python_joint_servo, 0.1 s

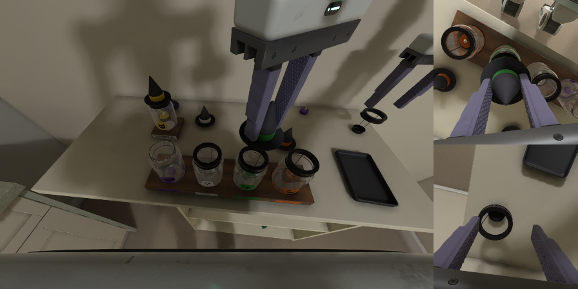R joints 113 59 -102 60 97 -102 2, 509 -508 1042, 0 1 -100, 0 100 1, 80. L joints 134 -1 -96 86 134 -88 115, 322 -81 1132, 0 0 -100, -52 86 0, 42. Torso joints 346. Base. Head 0 52. Camera 145 0 1308, 61 0 -79, 0 -100 0
right.servo_j([1.965, 1.021, -1.778, 1.050, 1.690, -1.786, 0.026])
right.gripper.move(0.080)
left.servo_j([2.341, -0.014, -1.668, 1.495, 2.344, -1.543, 2.002])
left.gripper.move(0.042)
torso.move(0.346)
base.move(0.000, 0.000, 0.000)
head.move(0.000, 0.909)

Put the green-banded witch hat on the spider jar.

right.servo_j([1.950, 0.991, -1.775, 0.948, 1.669, -1.784, -0.060])
left.servo_j([2.340, -0.014, -1.667, 1.494, 2.344, -1.543, 2.002])
left.gripper.move(0.040)
head.move(-0.002, 0.907)
